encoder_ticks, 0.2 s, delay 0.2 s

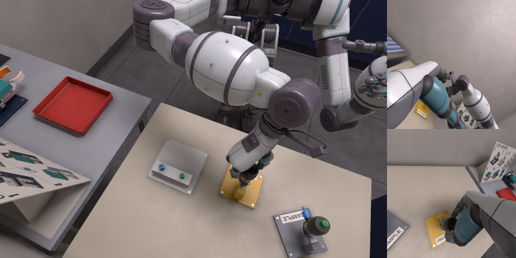R joints 143 29 -94 86 85 -104 120, 838 -98 139, -8 27 -96, 40 -87 -28, 22, tips 20 29 153, 22 88 155, 9 56 79. L joints 80 16 9 133 66 -85 86, 628 112 362, 8 -100 -5, -99 -8 -6, 119, tips 21 13 152, 30 -130 154, 6 -130 154. Torso joints 269. Camera 1098 -239 744, -52 -5 -85, -12 99 2
3672,2379,984,3022,3010,861,3415,22,20,29,153,22,88,155,9,56,79,2958,2226,2153,3565,2798,1078,3026,119,21,13,152,30,-130,154,6,-130,154,269

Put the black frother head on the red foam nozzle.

3754,2299,823,2918,3241,833,3884,7,22,45,149,24,72,151,9,56,79,2955,2226,2153,3564,2798,1079,3024,119,21,13,152,30,-130,154,6,-130,154,270
